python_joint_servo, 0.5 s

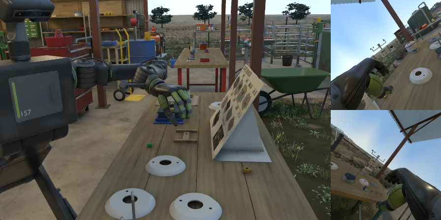R joints 56 140 -68 135 -136 -20 -120, 328 -400 246, 67 19 -71, 69 19 70, 70, tips 15 5 125, 21 89 126, 4 89 125, -12 90 122, -27 91 108. L joints 78 73 -76 133 24 -54 74, 506 226 173, 58 -12 -80, -80 11 -59, 37, tips 15 -21 125, 23 -73 125, 6 -73 125, -10 -41 66, -21 -39 60. Torso joints 309. Base. Camera 1045 -442 460, -64 71 -29, 75 66 -3
right.servo_j([0.982, 2.443, -1.185, 2.356, -2.377, -0.351, -2.096])
right.gripper.move(0.070)
right.move_thumb(0.015, 0.005, 0.125)
right.move_index(0.021, 0.089, 0.126)
right.move_middle(0.004, 0.089, 0.125)
right.move_ring(-0.012, 0.090, 0.122)
right.move_little(-0.027, 0.091, 0.108)
left.servo_j([1.360, 1.279, -1.322, 2.327, 0.414, -0.934, 1.284])
left.gripper.move(0.037)
left.move_thumb(0.015, -0.021, 0.125)
left.move_index(0.023, -0.073, 0.125)
left.move_middle(0.006, -0.073, 0.125)
left.move_ring(-0.010, -0.041, 0.066)
left.move_little(-0.021, -0.039, 0.060)
torso.move(0.309)
base.move(0.000, 0.000, 0.000)

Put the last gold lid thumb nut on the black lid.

right.gripper.move(0.069)
right.move_thumb(0.015, 0.005, 0.124)
right.move_little(-0.028, 0.092, 0.108)
left.servo_j([1.391, 1.061, -1.316, 2.146, 0.518, -1.300, 1.359])
left.move_thumb(0.015, -0.020, 0.125)
left.move_little(-0.021, -0.039, 0.059)
